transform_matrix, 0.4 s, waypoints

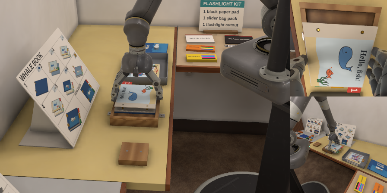R 385 346 67, 2 1 -100, 66 75 2, 146, tips 0 -85 176, 30 84 178, 0 84 179, -30 84 179. Base. Camera -636 1039 804, 69 -50 -52, -59 -81 -1
matrix: -0.754 0.657 0.017 0.385 0.657 0.754 0.013 0.346 -0.004 0.021 -1.000 0.067; gripper: 0.146; thumb: 0.000 -0.085 0.176; index: 0.030 0.084 0.178; middle: 0.000 0.084 0.179; ring: -0.030 0.084 0.179
base: 0.000 0.000 0.000

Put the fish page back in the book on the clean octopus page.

matrix: -0.754 0.656 0.031 0.385 0.657 0.754 0.001 0.347 -0.023 0.021 -1.000 0.060; gripper: 0.132; thumb: 0.000 -0.078 0.179; index: 0.030 0.080 0.180; middle: 0.000 0.080 0.180; ring: -0.030 0.080 0.180
